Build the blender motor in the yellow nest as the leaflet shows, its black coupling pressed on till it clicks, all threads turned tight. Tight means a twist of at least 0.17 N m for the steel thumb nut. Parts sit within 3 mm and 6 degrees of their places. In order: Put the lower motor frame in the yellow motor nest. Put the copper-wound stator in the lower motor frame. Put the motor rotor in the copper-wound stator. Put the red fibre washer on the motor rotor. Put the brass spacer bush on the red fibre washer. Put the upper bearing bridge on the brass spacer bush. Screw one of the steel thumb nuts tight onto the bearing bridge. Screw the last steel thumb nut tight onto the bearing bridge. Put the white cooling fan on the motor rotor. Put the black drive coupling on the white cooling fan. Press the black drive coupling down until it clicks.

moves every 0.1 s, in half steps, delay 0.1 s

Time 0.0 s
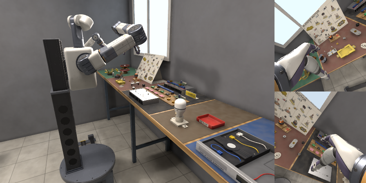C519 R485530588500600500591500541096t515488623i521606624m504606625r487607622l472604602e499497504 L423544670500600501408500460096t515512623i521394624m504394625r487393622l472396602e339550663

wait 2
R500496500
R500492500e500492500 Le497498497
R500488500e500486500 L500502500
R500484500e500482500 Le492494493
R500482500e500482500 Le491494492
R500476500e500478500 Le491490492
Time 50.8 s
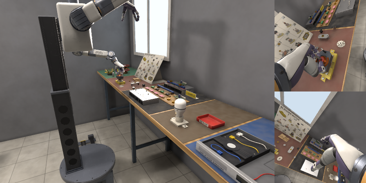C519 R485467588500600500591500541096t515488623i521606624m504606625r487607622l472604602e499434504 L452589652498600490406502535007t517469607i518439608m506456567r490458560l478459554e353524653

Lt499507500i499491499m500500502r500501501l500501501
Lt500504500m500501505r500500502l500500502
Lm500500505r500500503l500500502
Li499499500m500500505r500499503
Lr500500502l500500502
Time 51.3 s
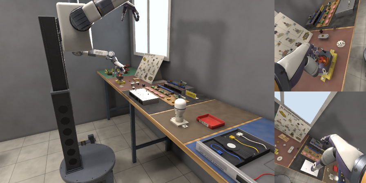C519 R485467588500600500591500541096t515488623i521606624m504606625r487607622l472604602e499434504 L452589652498600490406502535017t517476607i517430607m506456571r490459562l478459556e353524653

Lr500500502
L500484500
L500452500r500501501l501500501
L509434505r500501501
L522440511l501501501
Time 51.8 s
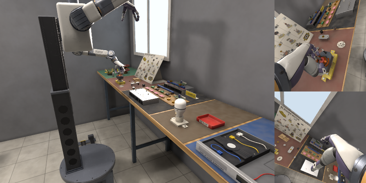C519 R485467588500600500591500541096t515488623i521606624m504606625r487607622l472604602e499434504 L452585652498600490406502535018t517476607i517430608m506456574r490459565l478460558e353522654

L546472527502500501500m500500501
L571510543r500500501
L584546550l500501501
L584570547502500501500
L568582538
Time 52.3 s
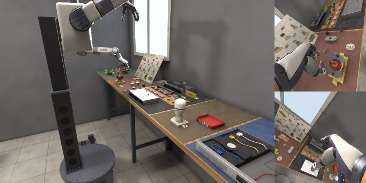C519 R485467588500600500591500541096t515488623i521606624m504606625r487607622l472604602e499434504 L464581660498600491406501535018t517476607i517430608m506456575r490460566l479461559e365525656

L550584528
L528578517
L513568509
L503548503
L500526500
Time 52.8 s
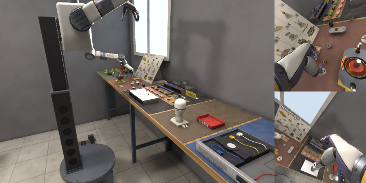C519 R485467588500600500591500541096t515488623i521606624m504606625r487607622l472604602e499434504 L475600666497600491407500535018t517476607i517430608m506456575r490460566l478461560e383534650

hold
hold
L500500500502500501500
hold
hold
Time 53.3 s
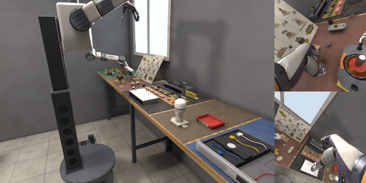C519 R485467588500600500591500541096t515488623i521606624m504606625r487607622l472604602e499434504 L475603666497600492406500535018t517476607i517430608m506456575r490460566l478461560e384535649

hold
hold
L500504500
L500508500
L500512500
L500514500498500499500
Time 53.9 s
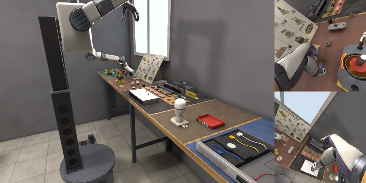C519 R485467588500600500591500541096t515488623i521606624m504606625r487607622l472604602e499434504 L475604666496600492406499535018t517476607i517430608m506456575r490460566l478461560e384535649

L500514500
L500512500
L500512500
L500512500
L500512500
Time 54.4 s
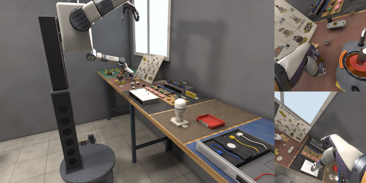C519 R485467588500600500591500541096t515488623i521606624m504606625r487607622l472604602e499434504 L475607666497600492406500535018t517476607i517430608m506456575r490460566l478461560e385536648

L502512501
L500512500
L500514500
L500512500
L500508500
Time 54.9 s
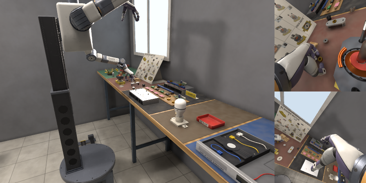C519 R485467588500600500591500541096t515488623i521606624m504606625r487607622l472604602e499434504 L475611666497600492406500535018t517476607i517430608m506456575r490460566l478461560e387537647

L500500500
Lt499500500
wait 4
Lt500498500i500502500
Lt501495500i501505500
L500502500
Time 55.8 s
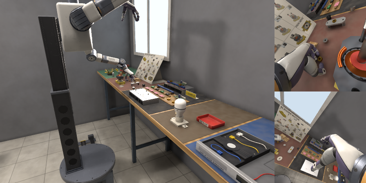C519 R485467588500600500591500541096t515488623i521606624m504606625r487607622l472604602e499434504 L475611666497600492406500535016t517475607i517431608m506456575r490460566l478461560e387537647

Li501505500
Li500505500
Lt500498500i500505500
Lt500497500i500505500
Lt500496500i501505500
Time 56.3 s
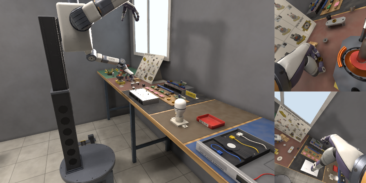C519 R485467588500600500591500541096t515488623i521606624m504606625r487607622l472604602e499434504 L475611666497600492406500535008t517471607i518439608m506456575r490460566l478461560e387537647

L500504500t500500499i500501500
L500504500t500498498i500502498m500500498r500500498l501499499
Lt500497498i500503498m500500497r500500497l501500497
Lt501496499i501504499m500500497r500500497l501500497
Lm500500497r500500497
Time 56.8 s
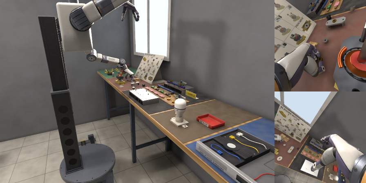C519 R485467588500600500591500541096t515488623i521606624m504606625r487607622l472604602e499434504 L476611666497600492406500535005t518469606i518440607m506456572r490460564l479461558e387537647

Lt500498499m500500497r500500497l501500497
Lm500500497r500500497
Lm500500497r500500497l500500498
L500496500
L500484500m500500497r500499498l500499499
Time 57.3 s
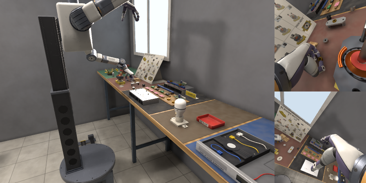C519 R485467588500600500591500541096t515488623i521606624m504606625r487607622l472604602e499434504 L476611666497600492406500535005t518468606i519440608m507456568r490460560l479461554e387537647

L500468500
L497450500
L493436496i500505497r500499499l500499499
L482420490
L470412482
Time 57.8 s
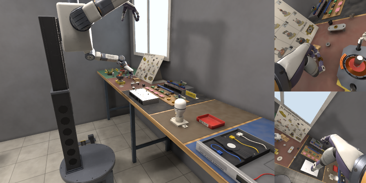C519 R485467588500600500591500541096t515488623i521606624m504606625r487607622l472604602e499434504 L475600665497600492406500535005t518468606i518440608m507456565r490459558l479459553e383535649

L456406475
L444410467
L435418462
L432434459
L434452461
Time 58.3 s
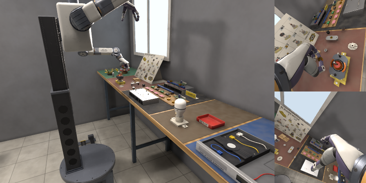C519 R485467588500600500591500541096t515488623i521606624m504606625r487607622l472604602e499434504 L462579658497600492406500535005t518468606i518440608m507456565r490458558l478459552e365526656

L442474466
L460502479
L479520490
L494520498
hold
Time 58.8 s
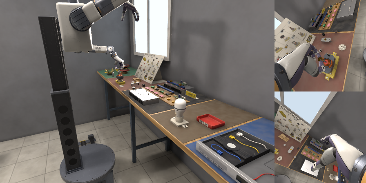C519 R485467587500600500591500541096t515488623i521606624m504606625r487607622l472604602e499434504 L452577652497600492406500535005t518468606i518440608m507456565r490458558l478459552e352518657

hold
hold
hold
L501502498501500496500
L503502500502500491500
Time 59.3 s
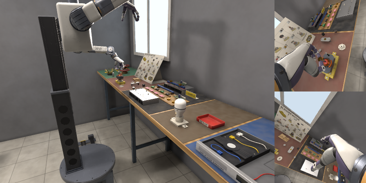C519 R485467588500600500591500541096t515488623i521606624m504606625r487607622l472604602e499434504 L452577652497600492406500535005t518468606i518440608m507456565r490458558l478459552e352518657

L502502501502500491500
L500502500
L500508500
L501516498
L500528500
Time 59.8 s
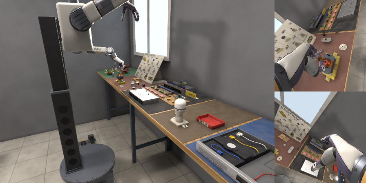C519 R485467588500600500591500541096t515488623i521606624m504606625r487607622l472604602e499434504 L452578652502600493407504535005t518468606i518440608m507456565r490458558l478459552e350519655

L498536499
L500538500t498499499m500499499r499499499
L500534500
L500528500
L500520500
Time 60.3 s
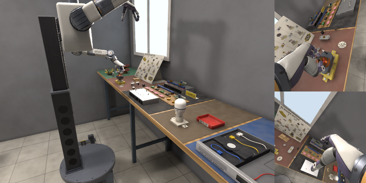C519 R485467588500600500591500541096t515488623i521606624m504606625r487607622l472604602e499434504 L452586652502600493407504535006t517468606i518440608m507455564r490458557l478459552e352523653

hold
hold
L500500500
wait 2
Lt500499500i501502499
Lt500500501i500501500
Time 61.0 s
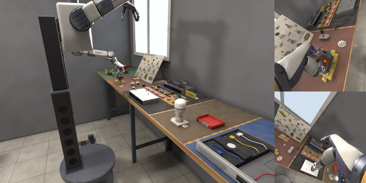C519 R485467588500600500591500541096t515488623i521606624m504606625r487607622l472604602e499434504 L452588652502600493407504535006t517468606i518440608m507455564r490458557l478459552e352524652

Lt500502500i500498500
Lt499505501i499496500
Lt499508500i499492499m500501502r500500502l500500502
Lt500507501m500501505r500500503l500500503
Lt501502500i500497500m500500506r500500504l500501503
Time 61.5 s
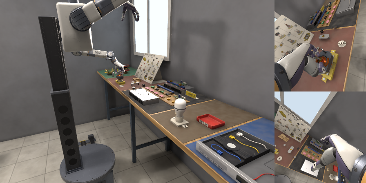C519 R485467588500600500591500541096t515488623i521606624m504606625r487607622l472604602e499434504 L452588652502600493407504535015t516475607i517433608m507456565r490458558l478459553e352524652

Lt501499499m500500506r500502506l500500503
Lt500498499m500500505l500500502
Ll500500502
L500484500r500500502
L500458500
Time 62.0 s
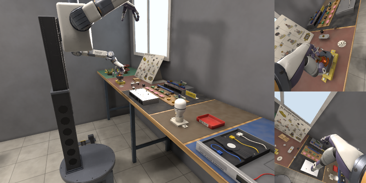C519 R485467588500600500591500541096t515488623i521606624m504606625r487607622l472604602e499434504 L452588652502600493407504535016t517475606i517432608m506456574r490460565l478460557e352524652

L500452500l501500501
L498470499
Ll501501501
hold
L502500501
hold
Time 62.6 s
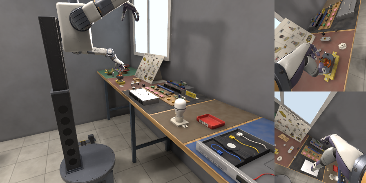C519 R485467588500600500591500541096t515488623i521606624m504606625r487607622l472604602e499434504 L452581652502600493407504535015t517474606i517432608m506456574r490460566l479460559e351520655

Lt501502504i499496506m499501505
Lt501512514i500484515m499496523
Lt500525517i503472516m498473543
Lt500531511i506470508m499448543
Lt498525503i506481501m499446525
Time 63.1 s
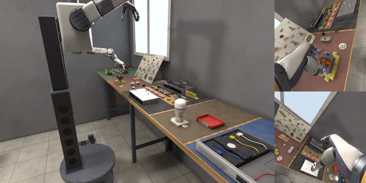C519 R485467588500600500591500541096t515488623i521606624m504606625r487607622l472604602e499434504 L452581652502600493407504535040t518487620i517414623m505451600r490460566l479461559e351521655

Lt498513499i504491499m503464506
Lt498505499m502484500
hold
hold
hold
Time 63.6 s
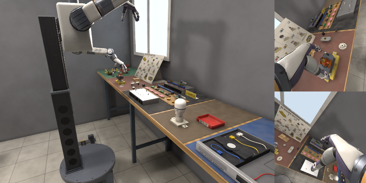C519 R485467588500600500591500541096t515488623i521606624m504606625r487607622l472604602e499434504 L452581652502600493407504535096t515512623i524394624m506394625r490460566l479461559e351521655

L515478489500508500500t500485501i500511501m500511500
L531456477500518500500t500483501i500512501m500512500
L553436464503526500500t500486500i500513500m500511499
L565436453503532500500t500488500i500512500m500512500
L577442445503534500500i500513500m500512500
L582454439503534500500t500492500i500506500m500512500
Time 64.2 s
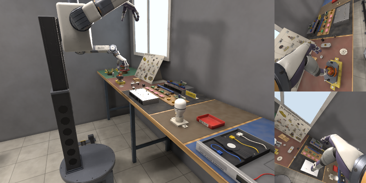C519 R485467588500600500591500541096t515488623i521606624m504606625r487607622l472604602e499434504 L461571646501600494413504549069t515493624i524411625m506409625r490460566l479461559e360522657

L588474436503534500500i500505500m500505500
L589496434503534500500t500498500i500502500m500501500
L582526439503534500500t500490499i500507500m500504499r500500498l500500499
L571554446503532500500t500496500i500503500m500503500r500500499l500501500
L554580460503532500500t501487498i500507499m500508499r500500497l500500498
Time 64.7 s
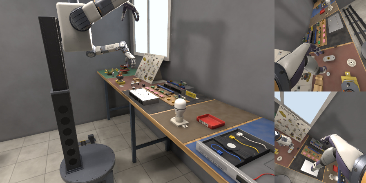C519 R485467588500600500591500541096t515488623i521606624m504606625r487607622l472604602e499434504 L481567631499600497431502572049t515484624i524421625m506420625r490460566l479461559e387529654

L538592472503530497500t500505501i500498500m500499501r500500501l500500501
L522592484503528497500
L511584491503524497500
L504570495501518498500
L501554498501512498500l501500500
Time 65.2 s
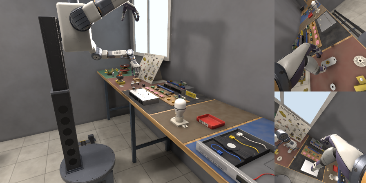C519 R485467588500600500591500541096t515488623i521606624m504606625r487607622l472604602e499434504 L490587625500600499451501587048t515484625i524421625m506421626r490460566l478461559e401535646

L499530502
hold
L499502502
hold
hold
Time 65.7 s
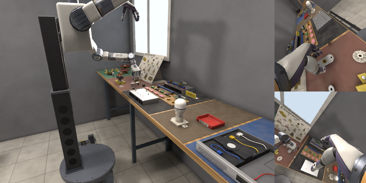C519 R485467588500600500591500541096t515488623i521606624m504606625r487607622l472604602e499434504 L490594625500600500455500589049t515485625i524421625m506421626r490460566l479461559e403536643

hold
L501518498
L500534500
L498542499
L500532500
L501520498
hold
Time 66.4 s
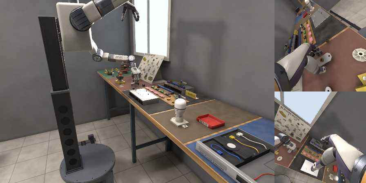C519 R485467588500600500591500541096t515488623i521606624m504606625r487607622l472604602e499434504 L490601624500600500455500589049t515485625i524421625m506421626r490460566l479461559e404538641

hold
hold
hold
Lt500487500i500512500m500512500
hold
Lt500488500i500512500m500512500
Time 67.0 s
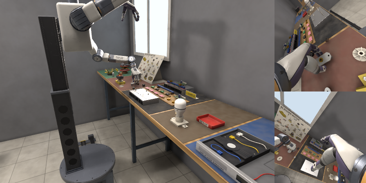C519 R485467588500600500591500541096t515488623i521606624m504606625r487607622l472604602e499434504 L491602624500600500455500589036t515479625i524428626m506427626r490460566l479461559e404538641

Lt500497499i500500499m500501499r500500499
Lt501489497i499502499m500503498r500500497l500500498
Lt501482494i499505498m500505496
Lt501484495i499507498m500507497r500500497l501500497
Lt501483496i499511498m500510497r500500497
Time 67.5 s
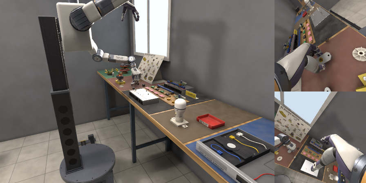C519 R485467588500600500591500541096t515488623i521606624m504606625r487607622l472604602e499434504 L491602624500600500455500589031t515475624i524429625m506429625r490460564l479461557e404538641

L499488502500496500500r500500497l501499498
L496470502500490500500i499510498r500500497l500500498
L488456508502480501500
L480452514500470500500r500499497l500500498
L470456522500462500500
